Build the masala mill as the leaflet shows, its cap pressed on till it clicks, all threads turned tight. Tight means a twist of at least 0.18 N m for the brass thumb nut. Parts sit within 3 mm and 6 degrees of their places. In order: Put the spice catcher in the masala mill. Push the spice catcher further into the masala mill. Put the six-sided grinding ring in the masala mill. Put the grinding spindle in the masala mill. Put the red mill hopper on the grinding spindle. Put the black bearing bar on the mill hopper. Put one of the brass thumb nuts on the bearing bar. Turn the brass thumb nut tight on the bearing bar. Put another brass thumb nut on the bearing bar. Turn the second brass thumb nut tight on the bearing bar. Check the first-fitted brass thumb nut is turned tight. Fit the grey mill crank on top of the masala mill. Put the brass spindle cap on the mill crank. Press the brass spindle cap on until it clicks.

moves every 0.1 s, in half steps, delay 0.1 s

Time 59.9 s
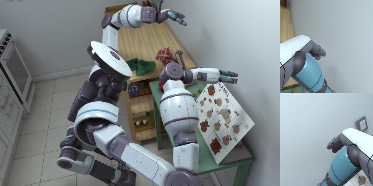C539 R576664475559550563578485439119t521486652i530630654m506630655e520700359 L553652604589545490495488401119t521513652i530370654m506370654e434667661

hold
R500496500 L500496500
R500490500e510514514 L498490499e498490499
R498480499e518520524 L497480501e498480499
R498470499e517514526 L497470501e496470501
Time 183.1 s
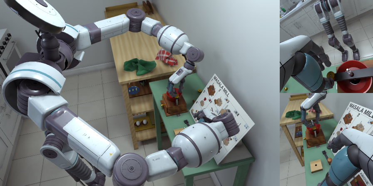C539 R547727456447582521537500593119t521486652i530630654m506630654e474675361 L533732532499600499587501550031t522468653i534416654m509417654e480645610

L500488500t500503500i500497500m500496500
L500468500
L513464512500490500500t500503500
L530486530500472500500
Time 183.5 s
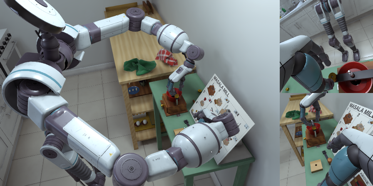C539 R547727456447582521537500593119t521486652i530630654m506630654e474675361 L533727532499600499587501550036t522470653i534414654m509413654e480644610

L547518550500454500500e482506524
L559536560500446500500e480512525
L563540566500442500500e478518523
L562540563498442499500e477520520
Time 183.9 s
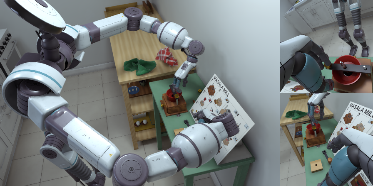C539 R547727456447582521537500593119t521486652i530630654m506630654e474676361 L543731542499600499567501575038t522471653i534413654m509413654e477645614

L562540563499442497500e479520519
L560544563501442498500e482522517
L562546563501442498500e483522516
L564542564501442498500e486518512
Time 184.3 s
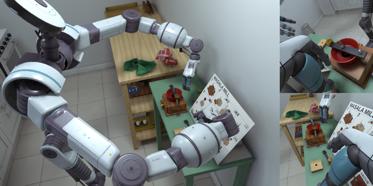C539 R547727456447582521537500593119t521486652i530630654m506630654e474676361 L556739554498600499531502595038t522471653i534413654m509413654e473649617

L564542564501442496500e486518510
L560544563501440496500e486520510
L560542563501442498500e490520505
L561540561501444498500e494518500
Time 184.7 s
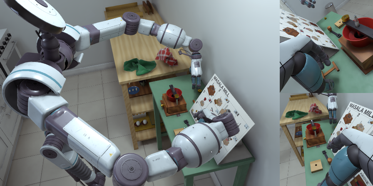C539 R547727456447582521537500593119t521486652i530630654m506630654e474675361 L568748567499600499491501600038t522471653i534413654m509413654e471653619

L553538552501450498500e498516499
L541530542501460496500
L527518527501474496500
L513508512
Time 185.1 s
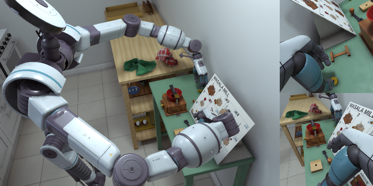C539 R547727456447582521537500593119t521486652i530630654m506630654e474676361 L578755577499600499460501592038t522471653i534413654m509413654e471657618

hold
hold
hold
hold
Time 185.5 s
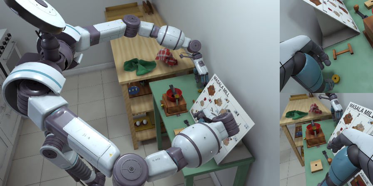C539 R547727456447582521537500593119t521486652i530630654m506630654e474675361 L579755578500600499457501590038t522471653i534413654m509413654e471657618

L500518500
L498538499
L499556497
L501558498
L501552498e508526480
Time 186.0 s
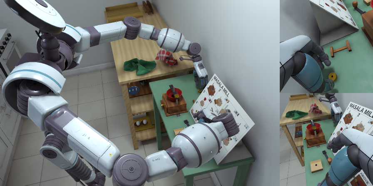C539 R547727456447582521537500593119t521486652i530630654m506630654e474676361 L579762578500600499457501590038t522471653i534413654m509413654e471661616

L498542499
L501520498
hold
hold
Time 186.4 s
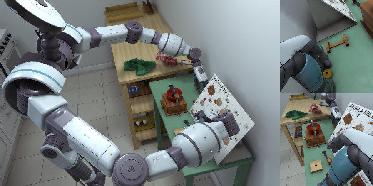C539 R547727456447582521537500593119t521486652i530630654m506630654e474675361 L579770577500600499457501590038t522471653i534413654m509413654e473666613

hold
L501500503t500498500m500501500
Lt500494500i500504500m500504500
Lt500491500i500507500m500508500
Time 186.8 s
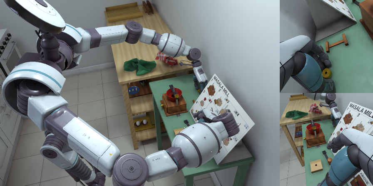C539 R547727456447582521537500593119t521486652i530630654m506630654e474675361 L579770578500600499457501590037t522470653i534413654m509413654e473666613

Lt500489500i500510500m500510500
Lt500494500
Lt500495498i499502499m500502499
Lt501486495i499504498m500505497
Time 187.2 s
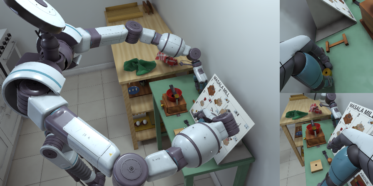C539 R547727456447582521537500593119t521486652i530630654m506630654e474675361 L579770578500600499457501590020t522462654i534422654m509421655e473666613

Lt502476492i498508497m499509496
Lt502480493
Lt501486496i499507498m500508497
Li499508498
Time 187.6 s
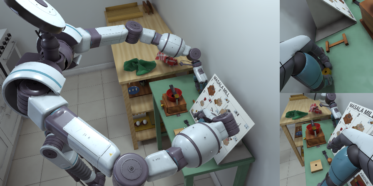C539 R547727456447582521537500593119t521486652i530630654m506630654e474675361 L579770578500600499457501590017t522458652i533422654m508421654e473666613

L500496500
L496474499500498500500
L490446497500494500500
L479416493500488500500t501485495m499509497e467436553
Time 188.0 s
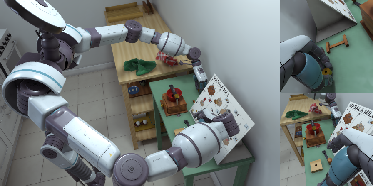C539 R547727456447582521537500593119t521486652i530630654m506630654e474675361 L579767577500600499456501590017t522459652i534422654m509421654e472665614

L466400489499484502500e456422562
L460392488497480501500t501482494i498509497m499510496e449418564
L456396486497480501500t501480493i498510497m500511495e444422558
L447404483500478500500t502478493i498511497m500512495e439426554
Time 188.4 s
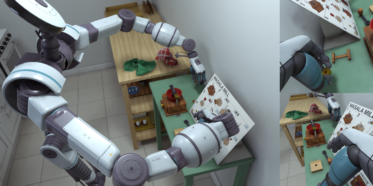C539 R547727456447582521537500593119t521486652i530630654m506630654e474675361 L572747575500600499446501584017t522459652i534422654m508421654e464650626

L434414477500478500500t502478492e433430553
L417436472499476502500m499512495e426442550
L403458470499476502500e425456546
L396476465497478501500e427466540
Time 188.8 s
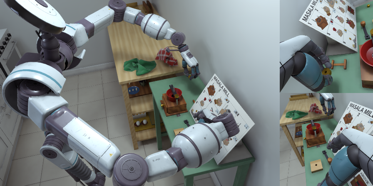C539 R547727456447582521537500593119t521486652i530630654m506630654e474676361 L557732570500600500433500574016t522459652i534423654m508422654e451636637

L392492462497480501500e425490539
L392504462499480502500e426514536
L401504467499480502500e432518531
L430506476497486501500e454510519
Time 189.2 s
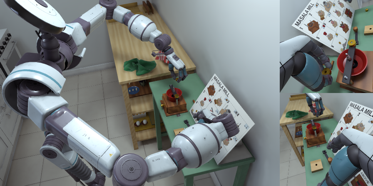C539 R547727456447582521537500593119t521486652i530630654m506630654e474676361 L536730563500600499423501564016t522458652i534423654m508422654e435634645

L454522486499492502500e479510508
L482518492e496508501
Lt501481494m500511496e497498501
L500504500499500502500t500486496i499508498m500509497
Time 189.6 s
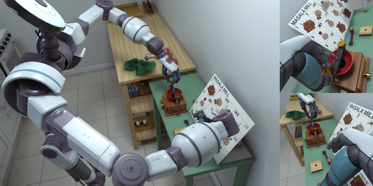C539 R547726456447582521537500593119t521486652i530630654m506630654e474675361 L527732560500600499420501560016t522458652i534423654m508422654e428636647

hold
R500496500500500500500 Li499507498
L497502503494500498500
R500502500 L494504505491500495500
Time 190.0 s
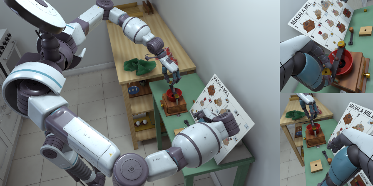C539 R547727456447582521537500593119t521486652i530630654m506630654e474675361 L527732560500600499420501559017t521460653i534423654m508422654e429635647

Lt501483495
L497500501t501485496
L501508498
L501516498
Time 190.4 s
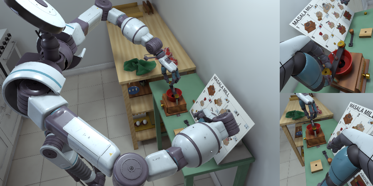C539 R547727456447582521537500593119t521486652i530630654m506630654e474675361 L527733561502600495420505559017t521460653i534423654m508422654e426636648

L501520498
L500520500
L497514501
Lt502483494i499507497
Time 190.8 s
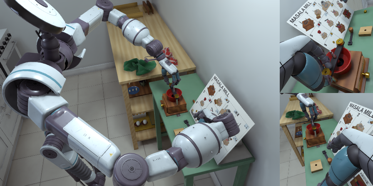C539 R547727456447582521537500593119t521486652i530630654m506630654e474675361 L527737560502600495420504559017t521459653i534423654m508422654e427637648

Lt502481494i498509497m500511496
Lt502479493i498511497m500513495
L498504499500502500500t502480493
L500504500500512500500t502483494i498509497m500511496
L500504500500522500500t502485495i498508497m500510496
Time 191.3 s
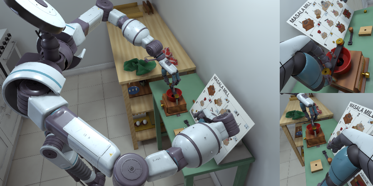C539 R547727456447582521537500593119t521486652i530630654m506630654e474675361 L527737560502600495420505560016t521459652i534423654m509421654e427637648

L500504500501534498500t502486495i499507497
L500504500501542498500t502487496i499506498m500509496e512510495
L500504500503548499500m500508497e514524494
L501502498502554501500t501487497i499505499
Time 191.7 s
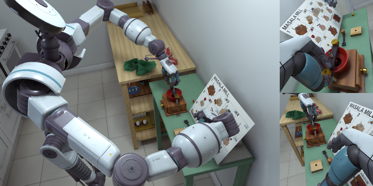C539 R547727456447582521537500593119t521486652i530630654m506630654e474675361 L527737560502600495434505575017t521460652i534423654m509422654e429637647

L503504499501564498500t501488497
L503504497501574498500
L503502497501586498500m500507498
L503502497501596498500
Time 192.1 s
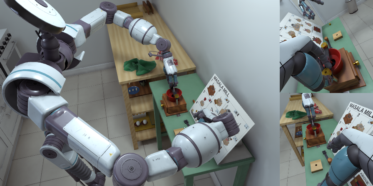C539 R547727456447582521537500593119t521486652i530630654m506630654e474675361 L527737561502600495471505596017t522460653i534423654m509422654e435642645

L503504497501604496500m500506498e586516452
L501504496503606497500
L502502494503608497500e595504437
L501504496505608497500
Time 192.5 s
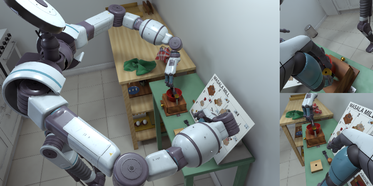C539 R547727456447582521537500593119t521486652i530630654m506630654e474675361 L528737561503600495539504592017t522461653i534424654m509423654e450645636

L501502496505610497500e583496436
L499502496505610497500
L499502496505610497500e567478441
L499502496506608495500e556472448
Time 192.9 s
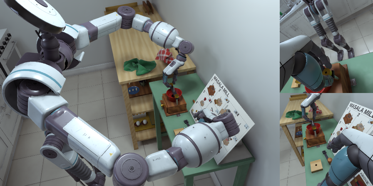C539 R547727456447582521537500593119t521486652i530630654m506630654e474675361 L528737561503600494592500540017t523461653i534424654m509423654e466645625

L499502497506594495500
L497502497505576497500t498486496i499504499
L498502499503548499500e517490484
L498502499502522501500
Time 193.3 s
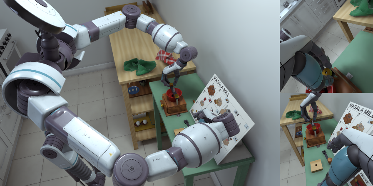C539 R547727456447582521537500593119t521486652i530630654m506630654e474675361 L528737560503600494597496476017t523461653i534424654m509423654e474641617

hold
hold
L496500499t499488497i499503499m500504498
L496498499500496500500t500495499i500501500m500502500
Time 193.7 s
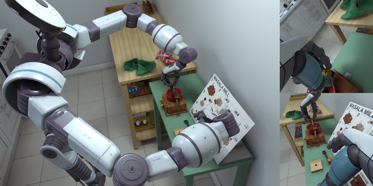C539 R547727456447582521537500593119t521486652i530630654m506630654e474675361 L528737560502600495594496467017t522461653i534424654m509423654e475640616

L498494499499474502500t500500499i500499500m500499500
L498492499499446502500t500500499
L498490499497414503500t500500499i500499500e473508527
L498488499497394503500t500501500i500499500m500499500e458506541
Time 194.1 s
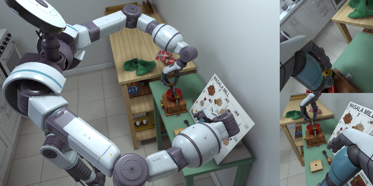C539 R547727456447582521537500593119t521486652i530630654m506630654e474676361 L528737560502600496599497485021t522463653i534422654m509422654e474641618

L499484502496384505500t500502500i500498500m500497500e442504553
L499482502494384505500t500503501i500498500e428506563
L499484502494382505500i500498500m500498500e416502568
L497492501494382505500i500498500m500498500e407500570
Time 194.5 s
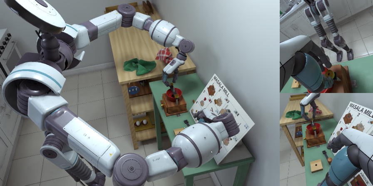C539 R547727456447582521537500593119t521486652i530630654m506630654e474675361 L528733560502600497582500557024t522465653i534421654m509420654e463642627

L499496502494382505500m500499501e399498567
L499498502495384503500m500499501
L500498500494396500500e407492551
L498498499494410500500
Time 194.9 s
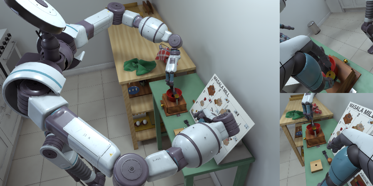C539 R547727456447582521537500593119t521486652i530630654m506630654e474675361 L528732560501600497514503599028t522467654i534419654m509418654e445642640

L500498500496420501500
L498500499497432501500i500499501
L500500500498442499500e464486516
L498500499498448499500
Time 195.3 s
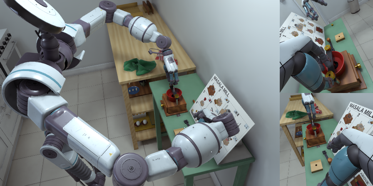C539 R547727456447582521537500593119t521486652i530630654m506630654e474675361 L528732560501600496457504590028t522466654i534418654m509418655e432640646

L498500499498450499500
L498498499497452501500
L498500499497452501500e479510506
L499502497499450502500
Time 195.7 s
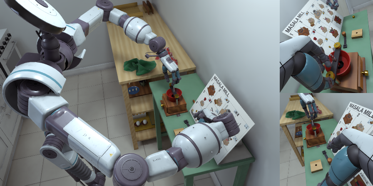C539 R547727456447582521537500593119t521486652i530630654m506630654e474675361 L528732560501600495428505570028t522466654i534418655m509418655e427638648

L500504500499450502500e484526505
L500502500500450500500
L500508500499444502500
L503506499499436502500
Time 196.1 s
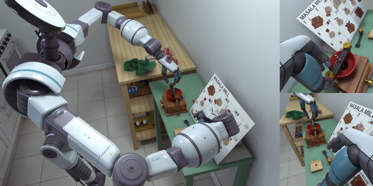C539 R547727456446582521537500593119t521486652i530630654m506630654e474676361 L527733560501600495409503541028t522466654i534418655m509418655e425642649

L500512500499432502500
L500514500499424502500
L501512498499410504500
L501510498501398504500e588526460
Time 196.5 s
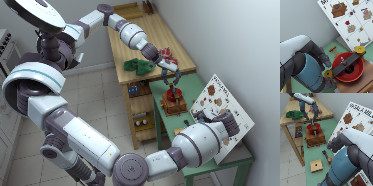C539 R547727456447582521537500593119t521486652i530630654m506630654e474675361 L528735560502600494400502495028t522466654i534418655m509418655e429646647

L501510498500390506500e605526447
L501508498500390506500e608526437
L501504498502404507500
L496504499502428507500
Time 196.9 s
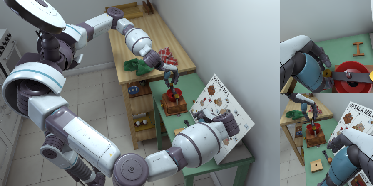C539 R547727456447582521537500593119t521486652i530630654m506630654e474675361 L528736560503600493430497429028t522466654i534418655m509418655e446651638

L496506499503462505500
L498502499503486503500
hold
hold
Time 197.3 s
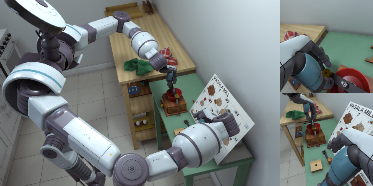C539 R547727456447582521537500593119t521486652i530630654m506630654e474675361 L528737560503600494457496410028t522466654i534418655m509418655e455654632

L498502499
hold
L498502499
hold
hold
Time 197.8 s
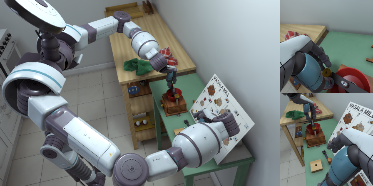C539 R547727456447582521537500593119t521486652i530630654m506630654e474675361 L528737560502600495457496410028t522466654i534418655m509418655e455654632

hold
L501500498505500504500t500496500i500504500m500503500
L503500499509500505500t500494500i500507500m500506500
Lt499494500i500507500
L500500500504500501500t499498500i500507500m500506500
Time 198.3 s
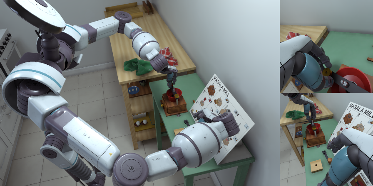C539 R547727456447582521537500593119t521486652i530630654m506630654e474675361 L528737560500600499457499410021t522463654i534422655m509422655e457655630

L500500500t500495499i499503499m500502499
L500500500500504500500t501489497i499505498m500504498
L500502500500526500500t502483495i498507497m499506497
L500502500500554500500t502483495m499507497e458478533
